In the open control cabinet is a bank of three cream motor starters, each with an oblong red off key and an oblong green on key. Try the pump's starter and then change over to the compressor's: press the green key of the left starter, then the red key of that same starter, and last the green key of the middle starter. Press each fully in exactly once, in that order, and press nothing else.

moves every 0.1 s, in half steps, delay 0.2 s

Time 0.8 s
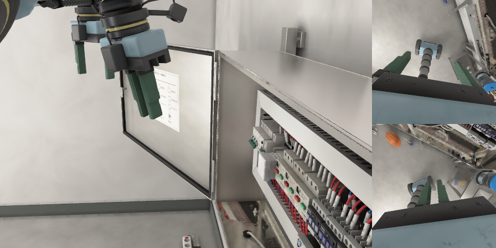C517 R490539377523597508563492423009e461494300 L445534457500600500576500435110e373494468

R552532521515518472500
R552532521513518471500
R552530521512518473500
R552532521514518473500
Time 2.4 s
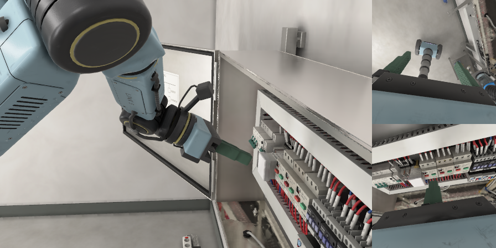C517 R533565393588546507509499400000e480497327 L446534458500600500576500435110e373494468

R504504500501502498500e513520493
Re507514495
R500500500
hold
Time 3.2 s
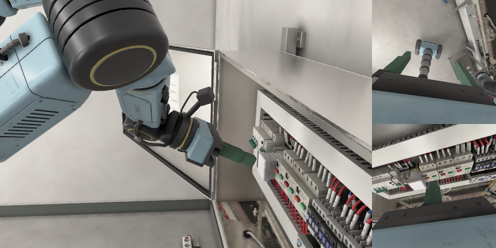C517 R535566394590543506506500400000e484502328 L445534457500600500576500435110e373495468

R529538501
R533538502
R533530502
R529518501
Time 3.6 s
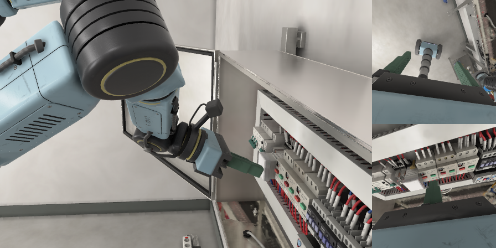C517 R539573394590543505506500400000e487504330 L445534457500600500576500435110e373495468

R526510502
R524504501
R520500501
R518500500
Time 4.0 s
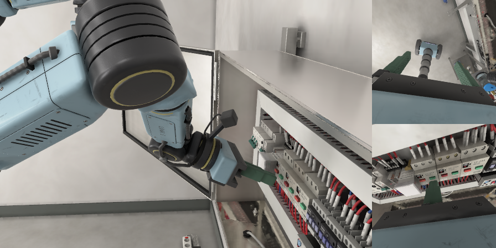C517 R546576394590543506506500400000e489508332 L445534457500600500576500435110e373495468

R520500501
R524500501
R529500501
R529500501
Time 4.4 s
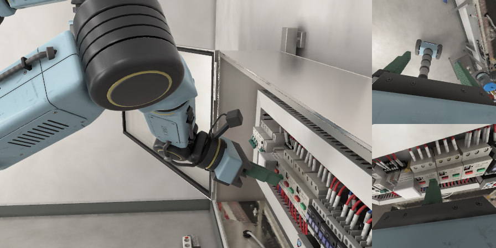C517 R547576394590543506506500400000e489508332 L444534457500600500576500435110e373495468

R530500502
R532500503
R533500502
hold
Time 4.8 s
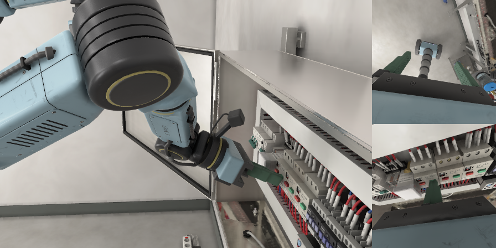C517 R548576395590544506506500400000e489508332 L444534457501600500576500435110e373495468

R535500502
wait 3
R512500502
R493500501500500496500
R485498508
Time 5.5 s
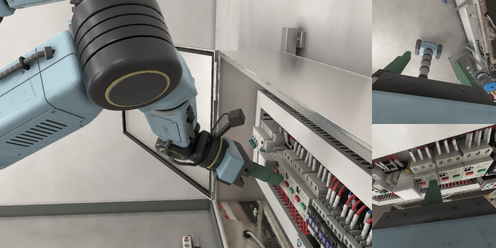C517 R548576395590544506506500400000e489508332 L444534457501600500576500435110e373495468

R476498515
R481496524
R495498527
R512502520
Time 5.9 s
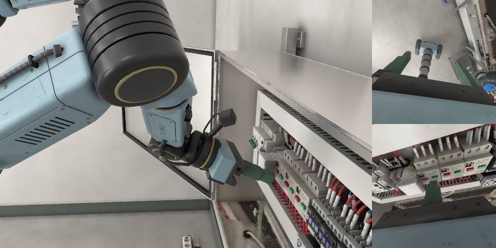C517 R544576397590542506506500400000e489507334 L445534457500600500576500435110e373495468

R521502511
R520498504
R516498499
R521498500
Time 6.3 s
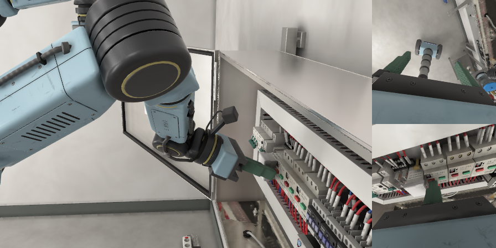C517 R547576400590542506506500400000e489507338 L446534458500600500576500435110e373495468

R524500501
R524500501
R527500501
R529500501
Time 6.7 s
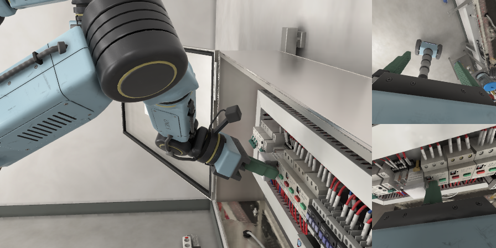C517 R548576400590543506507500400000e490507338 L445534457500600500576500435110e373495468

R531500501
hold
hold
R512502499
R491504495
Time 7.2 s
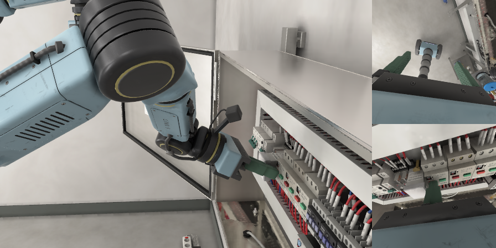C517 R548576400590543506507500400000e490507339 L444534457501600500576500435110e373495468

R480504483
R473504465
R476496442
R488498428
